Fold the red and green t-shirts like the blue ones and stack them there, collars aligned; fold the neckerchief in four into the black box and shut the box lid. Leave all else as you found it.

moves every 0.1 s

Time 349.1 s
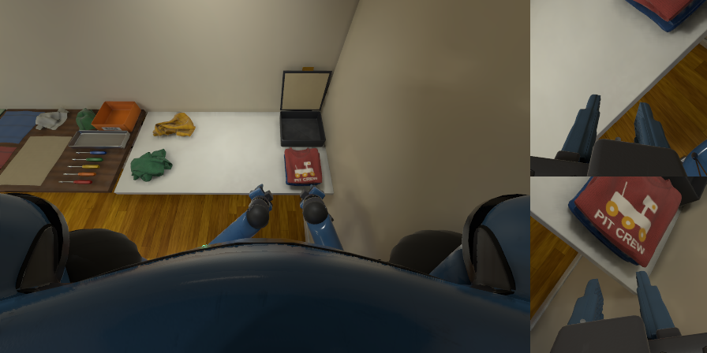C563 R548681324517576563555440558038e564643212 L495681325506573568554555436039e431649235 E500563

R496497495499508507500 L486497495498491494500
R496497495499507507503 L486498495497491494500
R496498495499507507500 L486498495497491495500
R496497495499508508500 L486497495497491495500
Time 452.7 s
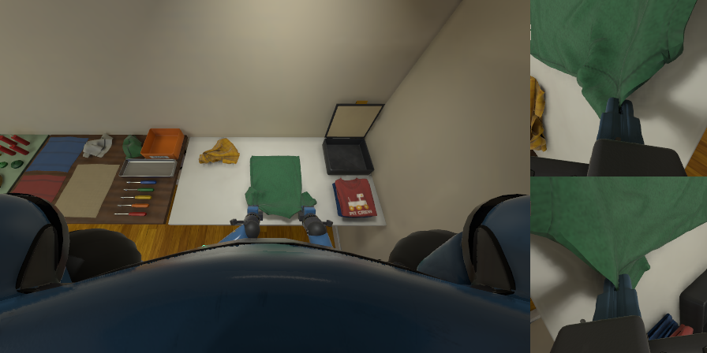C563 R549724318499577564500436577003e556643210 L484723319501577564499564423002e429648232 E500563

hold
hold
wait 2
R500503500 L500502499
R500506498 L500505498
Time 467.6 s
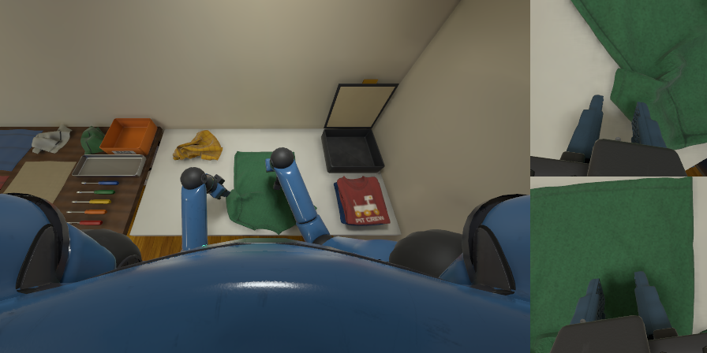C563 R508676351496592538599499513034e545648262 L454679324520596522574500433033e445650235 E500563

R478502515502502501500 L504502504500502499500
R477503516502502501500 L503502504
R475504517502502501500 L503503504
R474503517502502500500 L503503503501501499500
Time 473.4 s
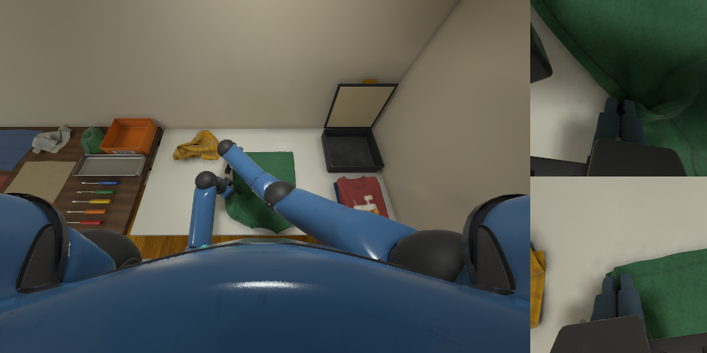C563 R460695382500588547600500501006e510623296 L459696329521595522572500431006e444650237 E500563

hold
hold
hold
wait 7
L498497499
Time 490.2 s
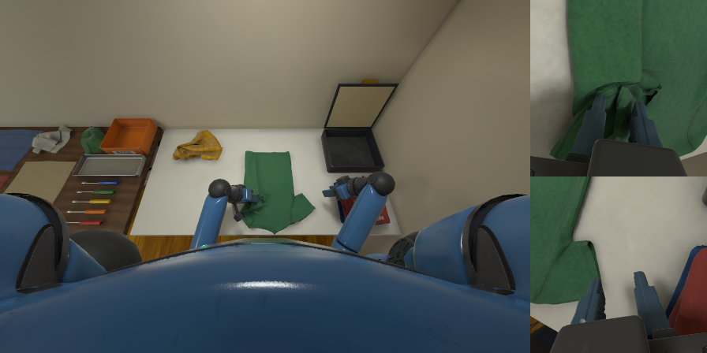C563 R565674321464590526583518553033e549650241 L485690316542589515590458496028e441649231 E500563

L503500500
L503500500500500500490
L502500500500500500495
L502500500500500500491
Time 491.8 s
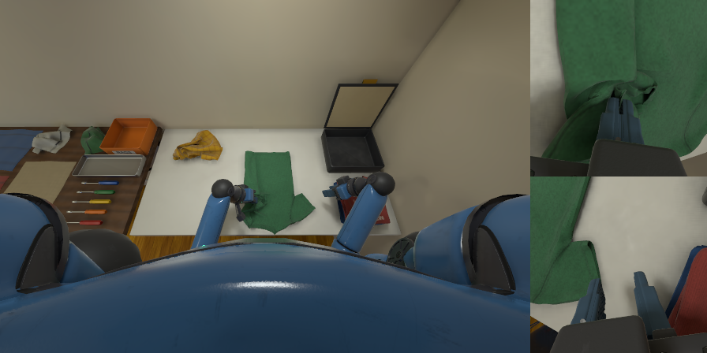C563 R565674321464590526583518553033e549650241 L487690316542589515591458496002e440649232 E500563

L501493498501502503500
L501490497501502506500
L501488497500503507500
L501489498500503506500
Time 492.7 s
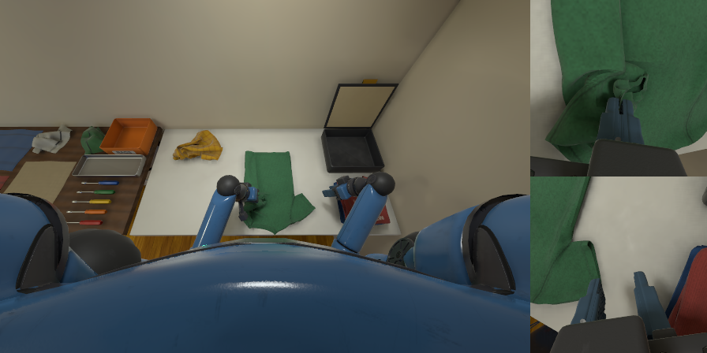C563 R565674321464590526583518553033e549650241 L488684315532594514595469491002e440649235 E500563

L498497499501500500500
L496494497502501500500
L493490496503501499500
L490487495504501498500
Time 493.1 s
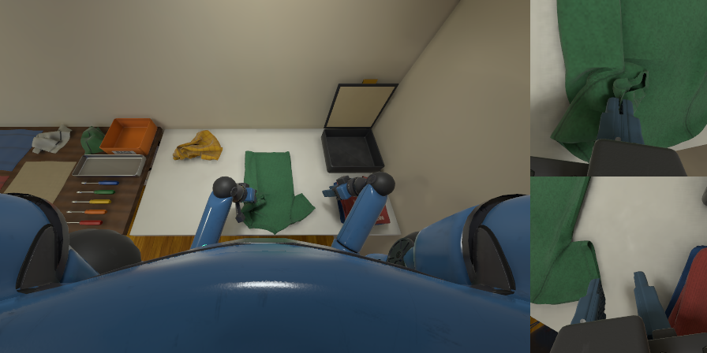C563 R565674321464590526583518553033e549650241 L485681314534593517594468488002e439649233 E500563

L488485493504501498500
L487484493504502499500
L487486494503502499500
L487488494502501498500
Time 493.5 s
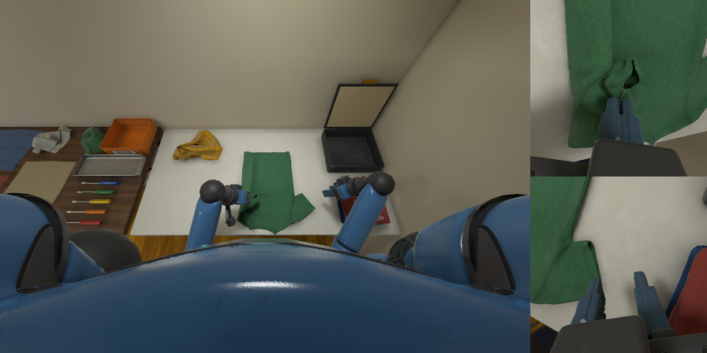C563 R565674321464590526583518553033e549650241 L480675311536591521593467485002e439648226 E500563

L486490495501501498500
L486491494501502498500
L485491494501503498500
L483492494501503498500
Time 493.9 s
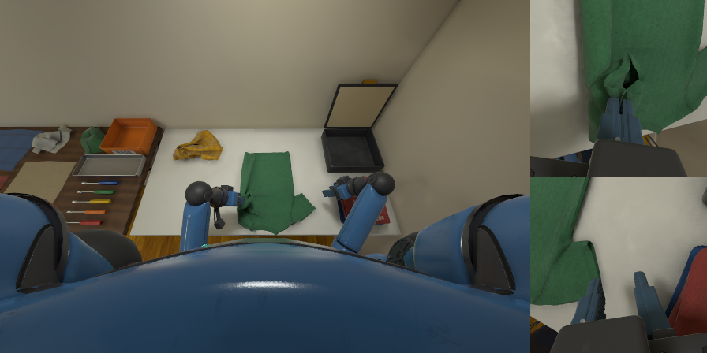C563 R565674321464590526583518553033e549650241 L473670308540589521591463481002e442647222 E500563

L482493494500502498500
L483493494500502498500
L485494495500502498500
L487495496500502498500
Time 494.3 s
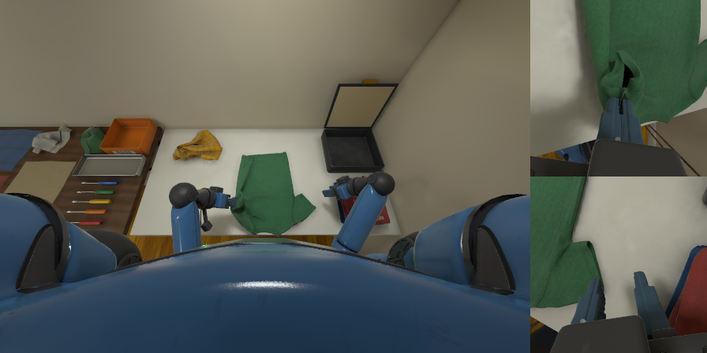C563 R565674321464590526583518553033e549650241 L466667306544587520589460478002e446646220 E500563

L491496497500502499500
L494498498
L497499499
hold
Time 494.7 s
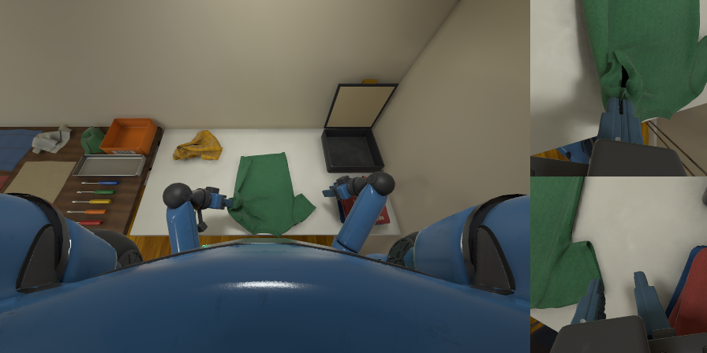C563 R565674321464590526583518553033e549650241 L464666305545587520589460477002e448647221 E500563

hold
hold
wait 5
L502499500501501501500
L505499500501502502500
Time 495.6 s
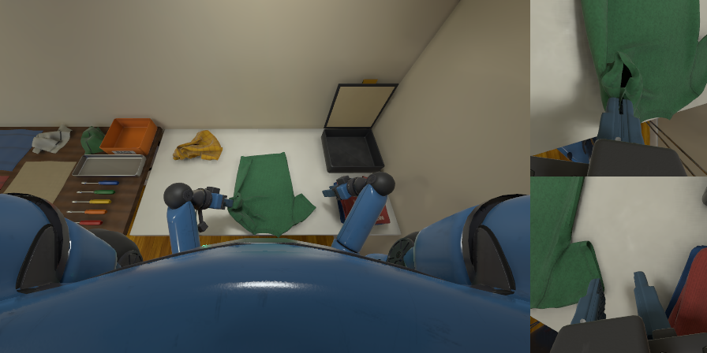C563 R565674321464590526583518553033e549650241 L464666305544588520589461476002e448647220 E500563

L510499501502504504500
L513499501502505506500
L516498501503506507500
L518498501503507508500
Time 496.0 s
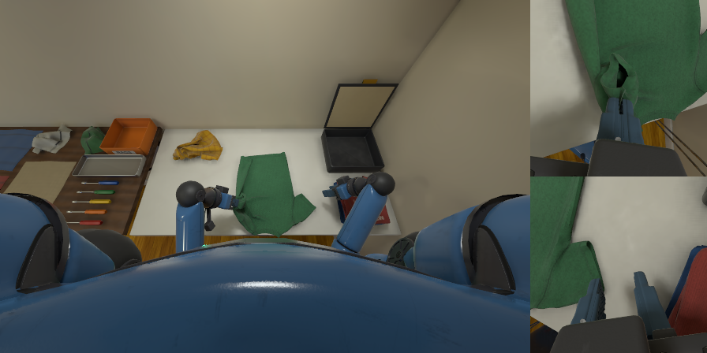C563 R565674321464590526583518553033e549650241 L470666306537591520590471467002e443647222 E500563

L518499500503507508500
L518499501503506507500
L518500502503506506500
L517502502503507505500
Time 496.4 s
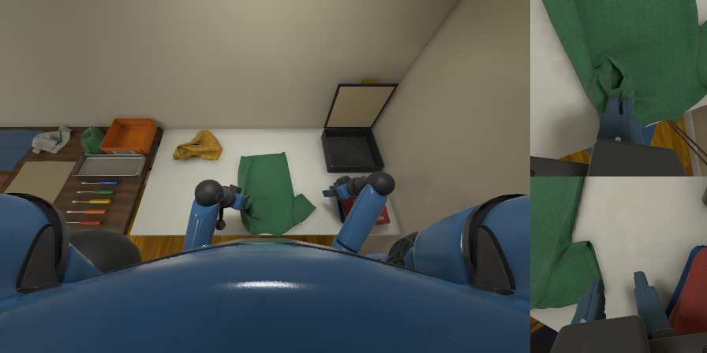C563 R565674321464590526583518553033e549650241 L478666306529593521589482458002e438648227 E500563

L518503502503507505500
L519504502503507505500
L519506502503507504500
L519506503503507504500
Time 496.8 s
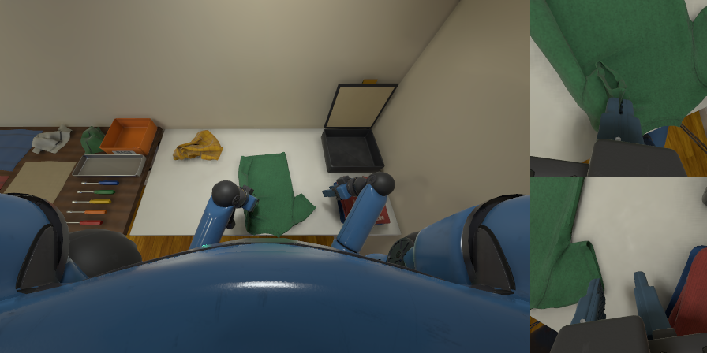C563 R565674321464590526583518553033e549650241 L487668307524594522585491448002e437649232 E500563

L518507503503507505500
L517507502502507505500
L516508502501506504500
L516509502501506504500
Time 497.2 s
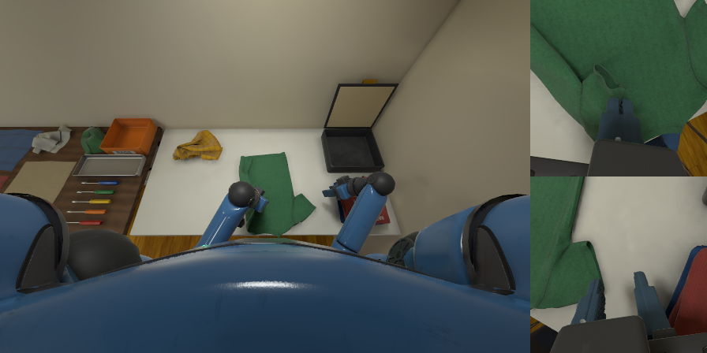C563 R565674321464590526583518553033e549650241 L494672308519595523580498439002e438650237 E500563

L515511502501507505500
L514512502501507505500
L514512502500506505500
L513513502500505505500
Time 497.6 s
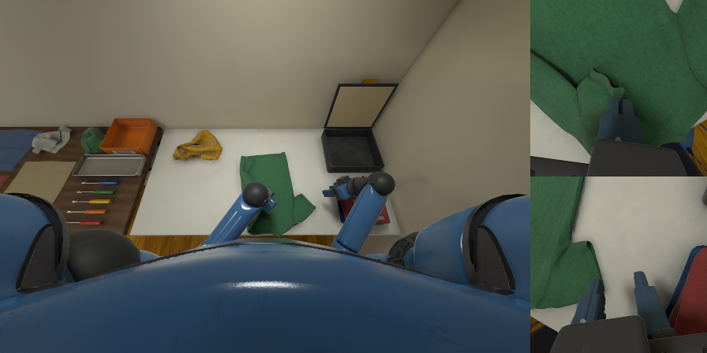C563 R565674321464590526583518553033e549650241 L501677309514597522573505432002e441650242 E500563

L511512502501505504500
L510512501500505504500
L509512501500504504500
L508512501500503504500
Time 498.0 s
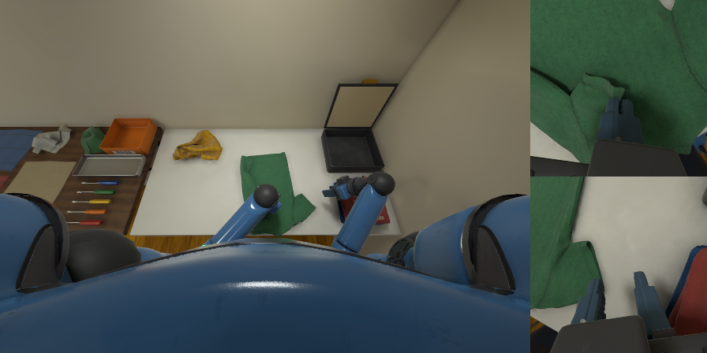C563 R565674321464590526583518553033e549650241 L505683310509597521568510427002e444650245 E500563

L507512501500503505500
L506512501500502505500
L506512500500502504500
L505510500500502503500
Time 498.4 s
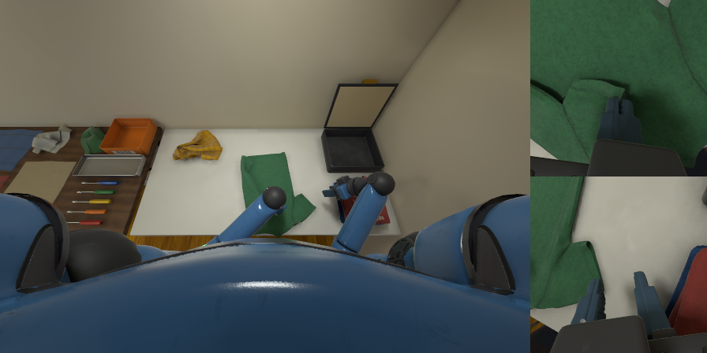C563 R565674321464590526583518553033e549650241 L508689310503598521565514425002e446650248 E500563

L504507501500501503500
L502504501500501502500
L501502500
hold
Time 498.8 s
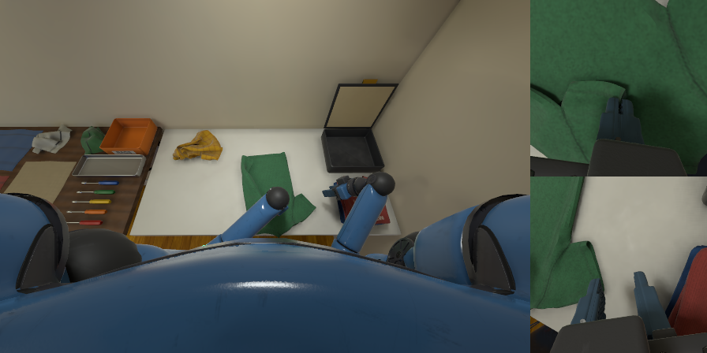C563 R565674321464590526583518553033e549650241 L509690311501598521564516424002e448650249 E500563

hold
hold
hold
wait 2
L500500500500500500510
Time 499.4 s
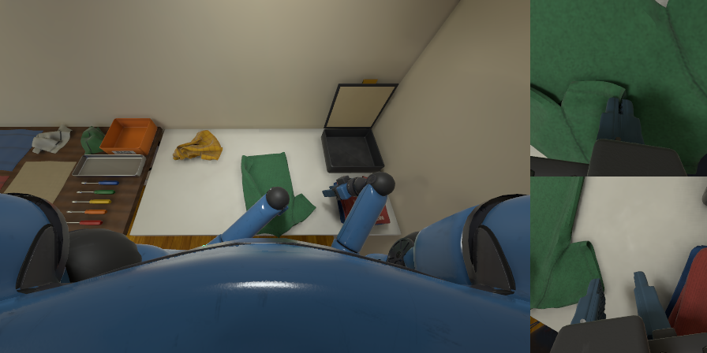C563 R565674321464590526583518553033e549650241 L509690311501598521564516424002e448650249 E500563

L500500500500500500506
hold
hold
hold
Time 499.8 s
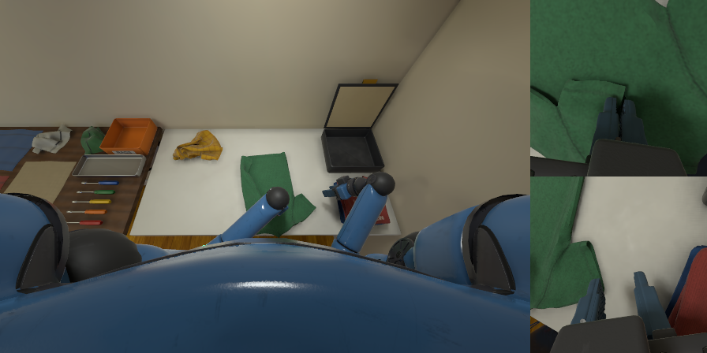C563 R565674321464590526583518553033e549650241 L509690311501598521564516424007e448650249 E500563

hold
L500500499500500500508
L501499499
L501499499500500500515
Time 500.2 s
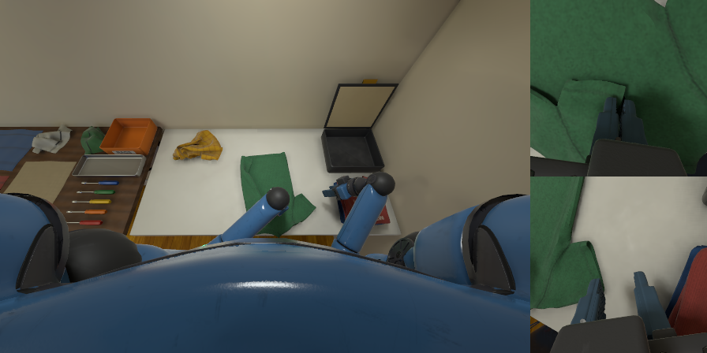C563 R565674321464590526583518553033e549650241 L509690310501598521564516424007e448650249 E500563

L501499498
L501499498500500500516
L502498498499500500500
L502496498498500499500
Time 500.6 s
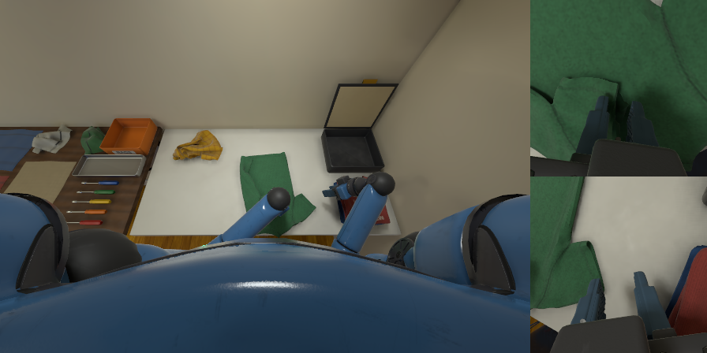C563 R565674321464590526583518553033e549650241 L510690310501598520564515424023e448650249 E500563

L502494497497500498500
L502493497497500498503
L502491498498500498500
L501490499498499498500
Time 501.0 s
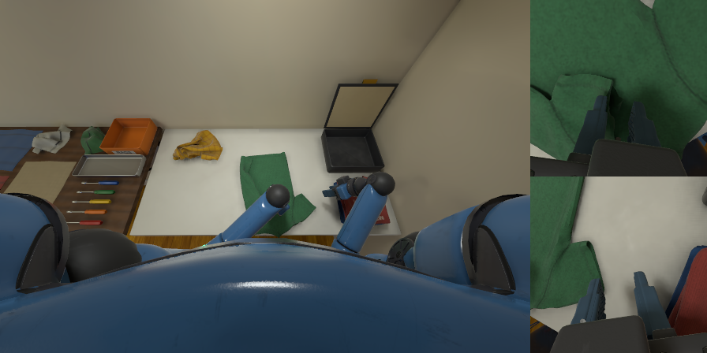C563 R565674321464590526583518553033e549650241 L511686309504599516564510424026e449650250 E500563

L498489501499497497500
L495488503500495496500
L490485506500491496500
L486483510501488496503
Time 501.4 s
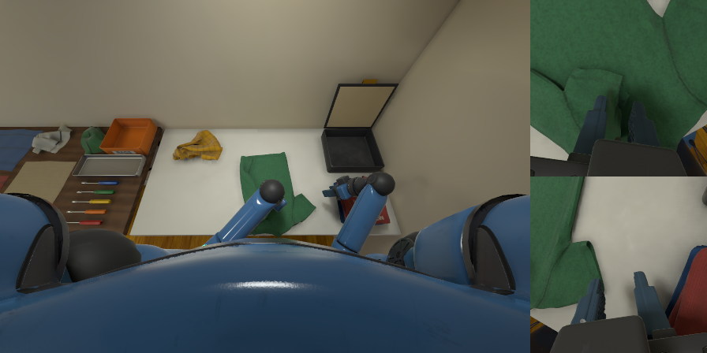C563 R565674321464590526583518553033e549650241 L507680311508598517572506431026e448650249 E500563

L483484513501486495500
L481486514501485495504
L480489514501487496500
L480492516501490496500
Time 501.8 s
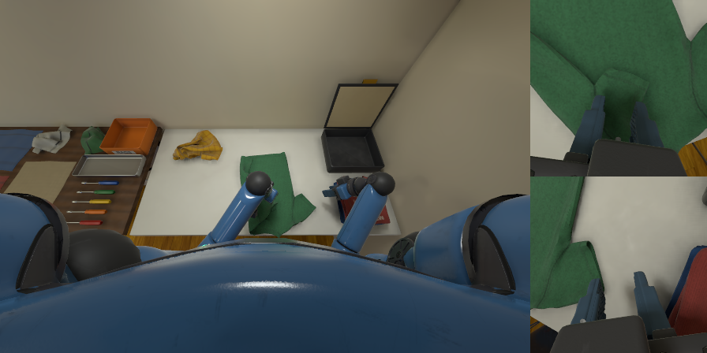C563 R565674321464590526583518553033e549650241 L499674317512597520585501447030e446650248 E500563

L479496518501492496500
L477499521501494496500
L473501525501495497500
L470501529501495497500
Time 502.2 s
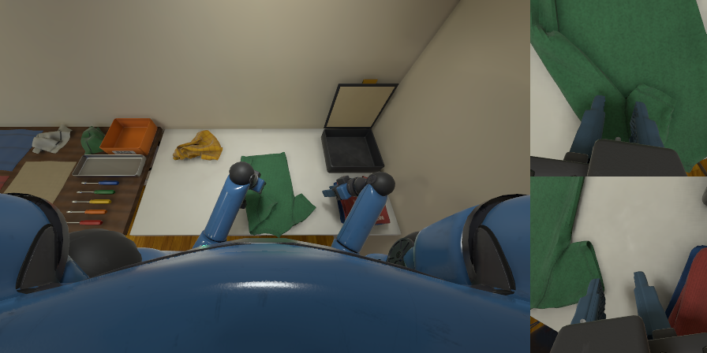C563 R565674321464590526583518553033e549650241 L488674327516596522590496456030e446650248 E500563

L468501532501495496500
L467501534501495496503
L466501534501496496500
L466501534502496497500
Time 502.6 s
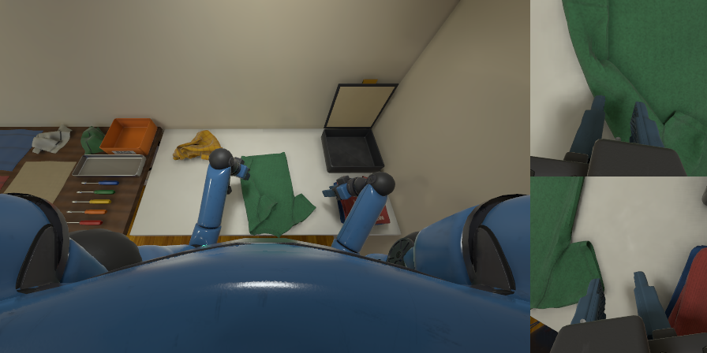C563 R565674321464590526583518553033e549650241 L475675340520595524592490461030e446650254 E500563

L468501533502496497500
L471501530501497497500
L475500526501498498500
L480500522501498499500
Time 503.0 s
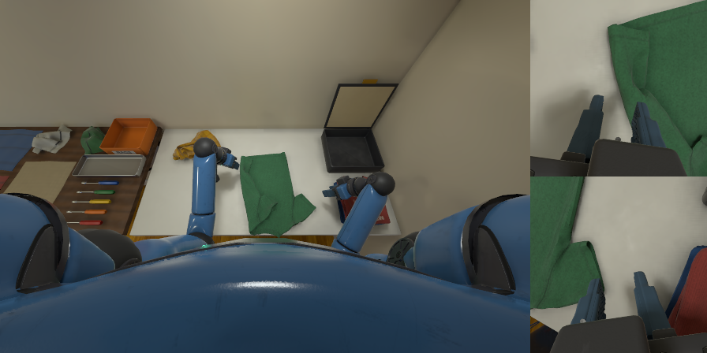C563 R565674321464590526583518553033e549650241 L461675354524593527593487465033e445649263 E500563

L486500516
L491500509500499499500
L495500504
hold
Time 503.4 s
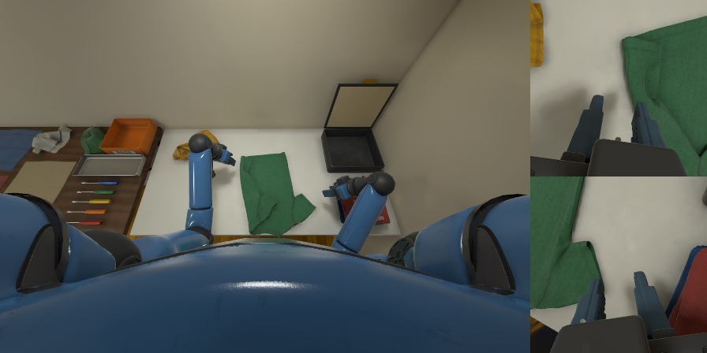C563 R565674321464590526583518553033e549650241 L457675358524593527593485466033e444648267 E500563

hold
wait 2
R499501499500499499500 L502499495500502501504
R497503498500498498500 L505500490500505502506
R494505496499497496500 L508500482500509503500
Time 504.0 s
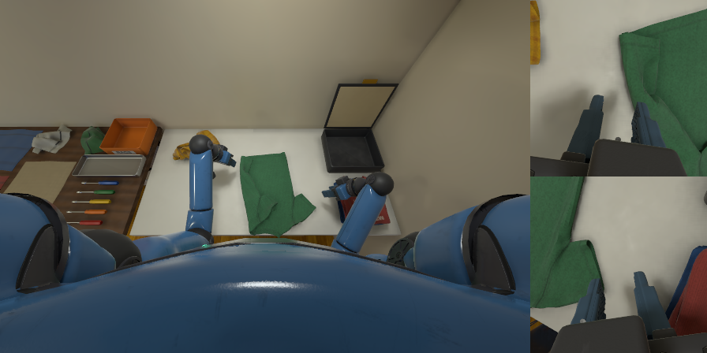C563 R564675321465590525582516554033e549650240 L458675356524593526592487463033e444648265 E500563

R492506494498497494500 L510500476500512503508
R492506494499497494500 L509500476500512503500
R493505495499497495500 L508500480500510503500
R494505496499497496500 L508500481499509503500
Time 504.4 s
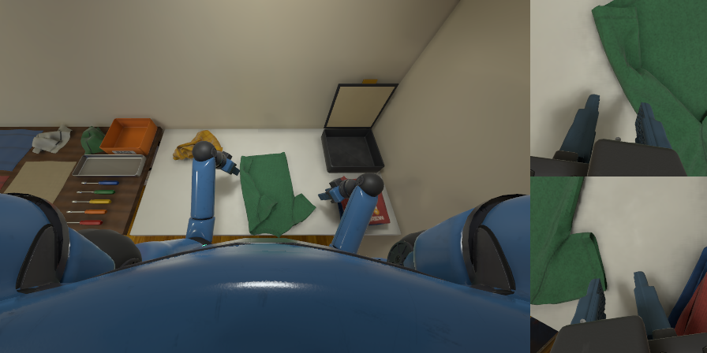C563 R561677319472593522581510558033e548650237 L462675346524594523585491448041e445649259 E500563

R494506497499497496500 L508500481499509502500
R494506497499497496500 L509501481500510502500
R494505496499498496500 L509501480500510503504
R494505496499498496500 L509500479499510503500
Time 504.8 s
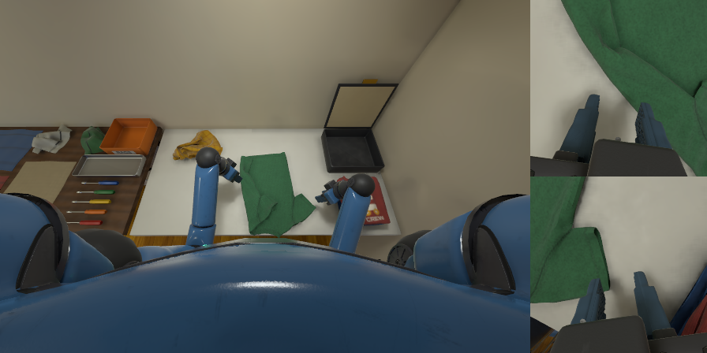C563 R558680317477595519579506561033e548649233 L466676338523596519577495436041e445650253 E500563

R494505496499497496500 L508500480499510503505
R494505496499498496500 L508501481500510502500
R495505497499498497500 L508501481500510502500
R495505497499498497500 L509500481500510503500
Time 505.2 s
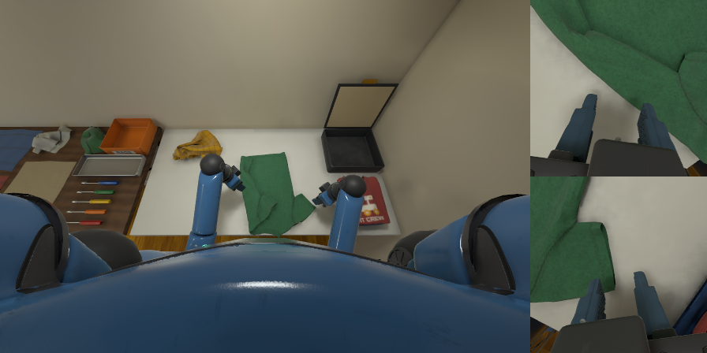C563 R556682316482597517577503564033e549649231 L470676329521597515566497425046e445650247 E500563

R495505497499498497500 L509500481499510503504
R495506496499498497500 L510501478499511503500
R495508496500498498500 L511502476499513504500
R496507498500499499500 L511503477499513504500
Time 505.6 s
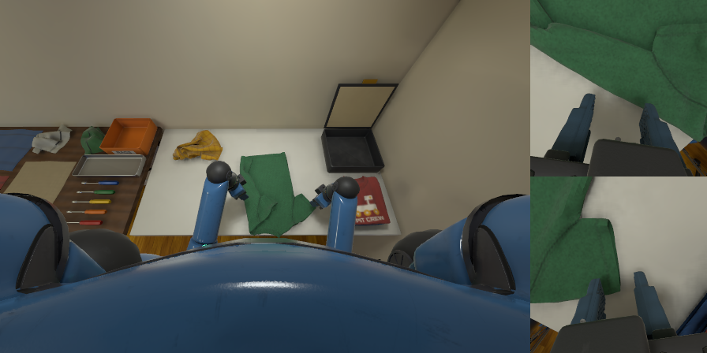C563 R553685314486598516575500566033e549648228 L474677319518598511552500415050e443650242 E500563

R497506499 L511504479499512503500
R498505500 L511507480499512503500
R498505499 L511509481499512503503
R499505499 L510511481499511504500
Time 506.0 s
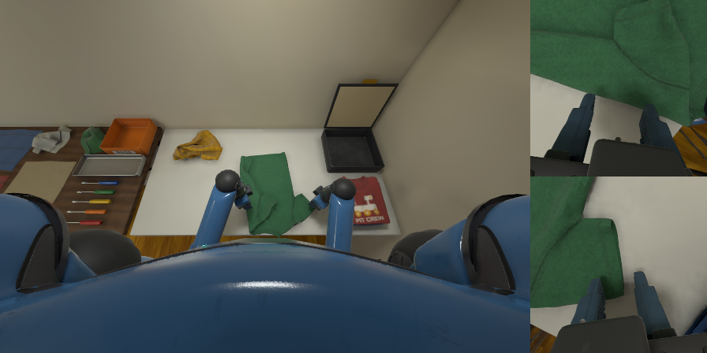C563 R552688314486598516575500566033e550648227 L479679310514599507535501406050e441650238 E500563

R499506499 L509511482498511504500
R499505499 L509511484498510503500
R499504499 L509512486499509503500
R499503499 L507511488499508502500
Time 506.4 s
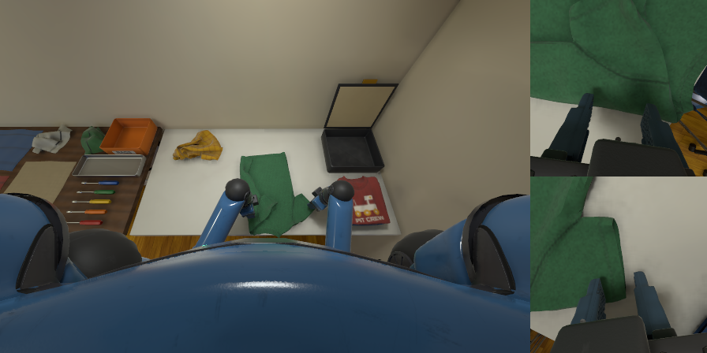C563 R552690313486598515575500566033e550648226 L483685303509600503520501402053e438649236 E500563

R499503500 L506509490499506502500
R499502500 L504506492499504501500
L503504495499503501503
R500500500
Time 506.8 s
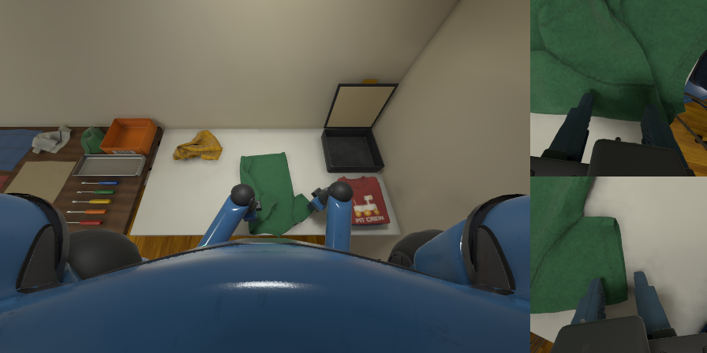C563 R551691313486598515575500566033e550648226 L485688300507600501513500401053e437649236 E500563

hold
hold
R500500500
hold
hold
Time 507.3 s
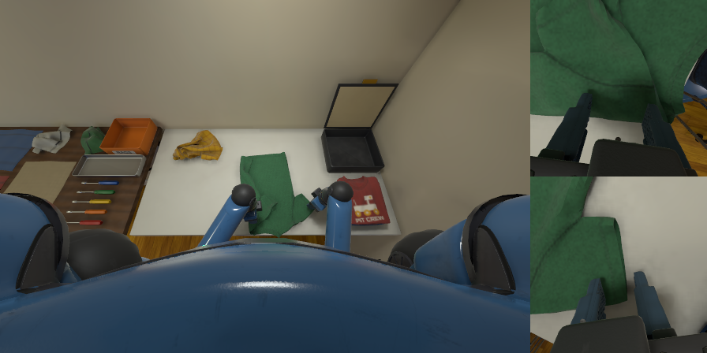C563 R552691313486598516575500566033e550648226 L485688300507600501513500401056e437649236 E500563

R500503500
R500506500
R500508500
R500510500
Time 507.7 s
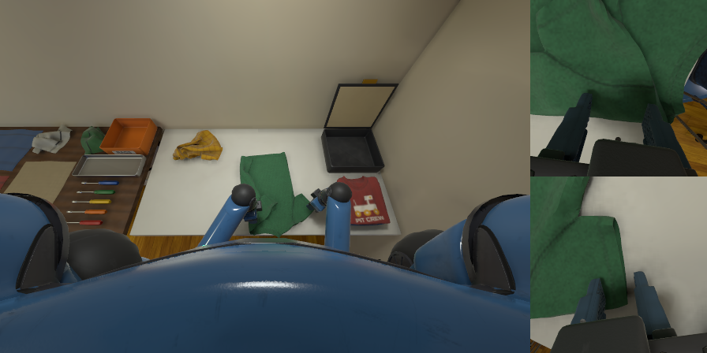C563 R552694313486598515575500566033e550648226 L485688300507600501513500401056e437649236 E500563

R500509500
R500507499
hold
R500501500
R500501500500500500495
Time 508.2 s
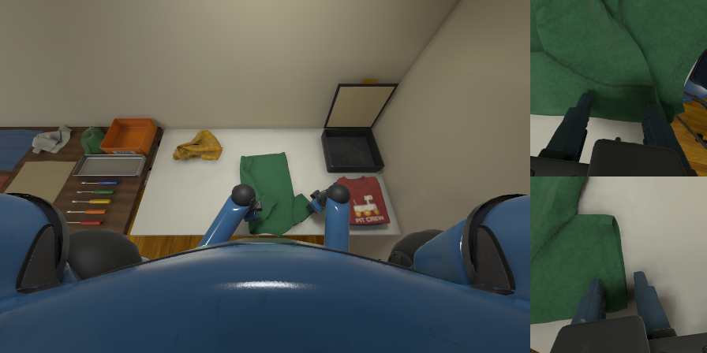C563 R552696313486598516575500566033e550648225 L485688300507600501513500401056e437649236 E500563

hold
hold
R499501500
hold
R500501500
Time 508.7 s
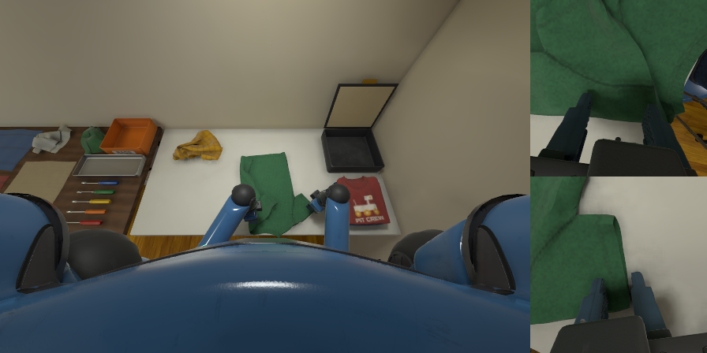C563 R551696313486598515575500566028e550648225 L485688300507600501513500401056e437649236 E500563

R500501500500500500494 L500500500
hold
R499501499500500500493
hold
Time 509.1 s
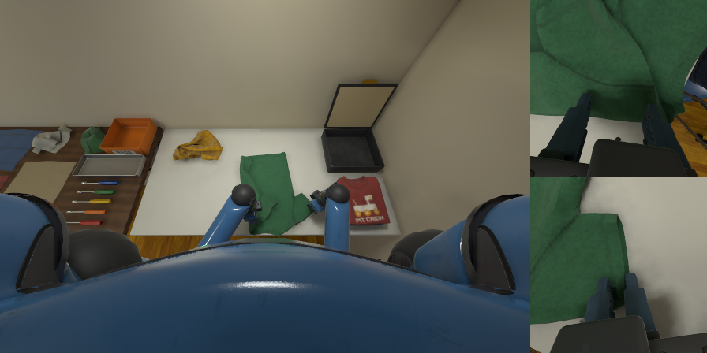C563 R551696313486598515575500566015e550648225 L485688300507600501513500401056e437649236 E500563

R499501499500500499495
hold
R499501499500500500497 L500501500
R498501498 L500504500
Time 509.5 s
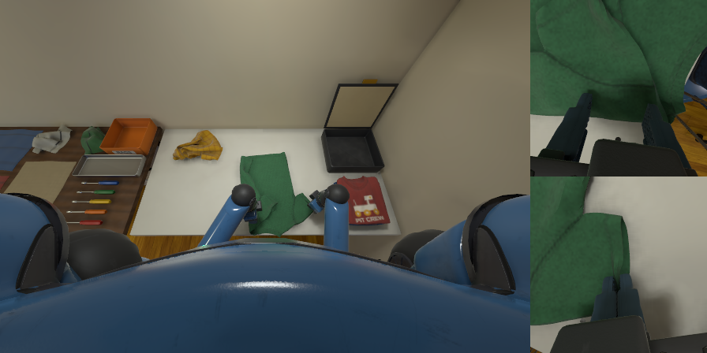C563 R551696313487598515575500566005e550648225 L485688300507600501513500401056e437649236 E500563

R499501498500500500495 L500507500
L500510500
L500513500
L500513500
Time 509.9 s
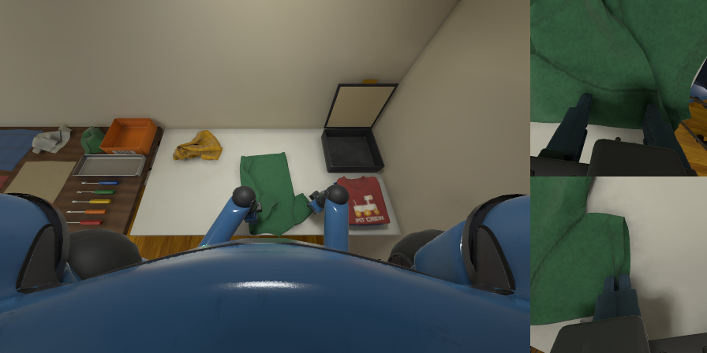C563 R550696312487598515575500566003e550648224 L485693300507600501513500401056e437649235 E500563

L500511500500500500497
L500508500
L500505500
L500503500500500500490
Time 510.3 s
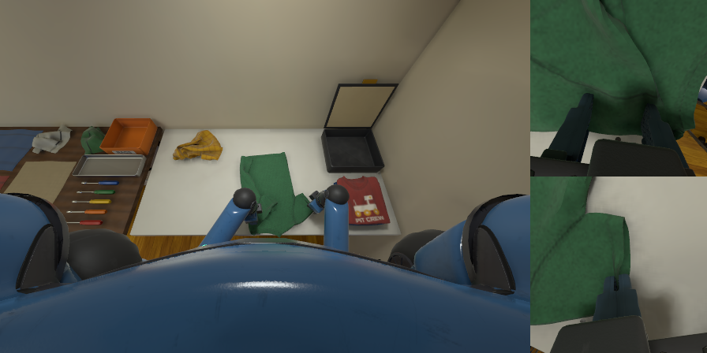C563 R550696312486598515575500566003e550648224 L485696300507600501513500401053e436649234 E500563

hold
L499502499500501500509
L497502499
L496502499499502500500
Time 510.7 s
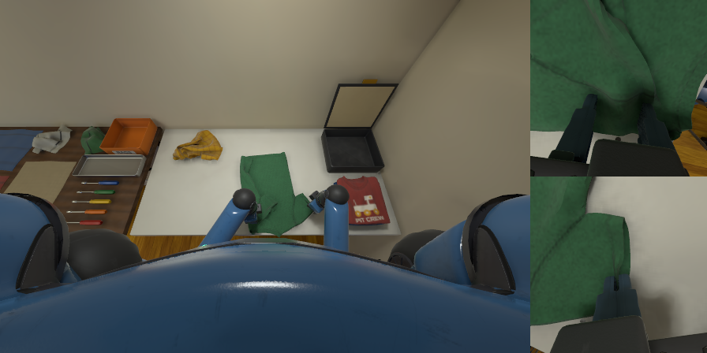C563 R550696312486598515575500566003e550648224 L485696300507600502512501401045e436649234 E500563

L494502498499503500500
L493502498499503500500
L492502499499504500500
L491502499499504500500
